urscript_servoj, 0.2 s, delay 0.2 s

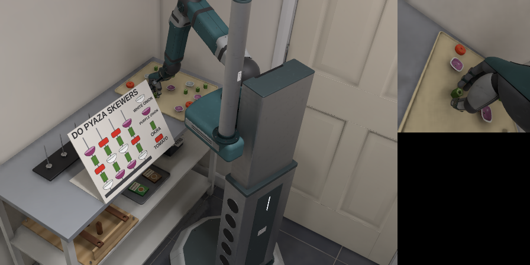R joints 3 62 104 -23 0, 611 -12 30, 0 0 -100, 100 -5 0, 28, tips 15 24 124, 21 66 126, 4 67 125. Torso joints 767. Base. Camera -851 987 1345, 56 -50 -66, -63 -78 5
servoj([0.0495, 1.0889, 1.8148, -0.4037, 0.0013])
rq_move(181)
set_thumb([0.015, 0.024, 0.124])
set_index([0.021, 0.066, 0.126])
set_middle([0.004, 0.067, 0.125])
set_torso([0.767])
set_base([0.000, 0.000, 0.0000])

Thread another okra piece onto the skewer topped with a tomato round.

servoj([0.0503, 1.0967, 1.8099, -0.4078, 0.0007])
rq_move(218)
set_thumb([0.015, 0.030, 0.124])
set_index([0.021, 0.056, 0.126])
set_middle([0.004, 0.059, 0.125])
set_base([0.000, 0.000, -0.0001])
